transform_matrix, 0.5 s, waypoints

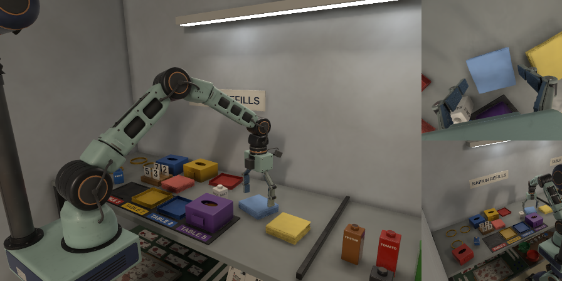R 593 -191 48, 0 0 -100, -38 -92 0, 129. Base. Camera -327 -666 562, 77 58 -27, 59 -81 -3
matrix: 0.924 -0.383 0.003 0.593 -0.383 -0.924 -0.003 -0.191 0.004 0.002 -1.000 0.048; gripper: 0.129
base: 0.000 0.000 0.000

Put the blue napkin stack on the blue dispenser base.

matrix: 0.933 -0.359 -0.005 0.591 -0.359 -0.933 -0.003 -0.192 -0.004 0.004 -1.000 0.028
